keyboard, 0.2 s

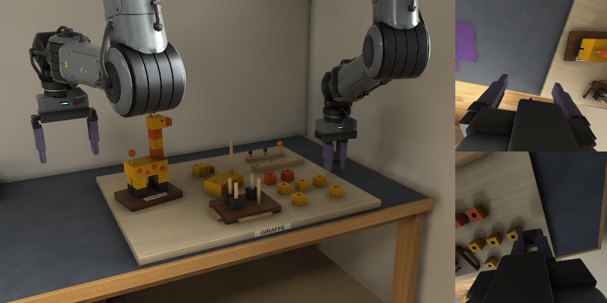R 268 452 1189, 0 100 0, 96 0 29, 24. L -336 322 954, 0 100 0, 90 0 44, 94. Base. Camera 522, -1 33 95, 100 2 0

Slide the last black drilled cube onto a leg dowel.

R> a29 r21 s19 q1 x9
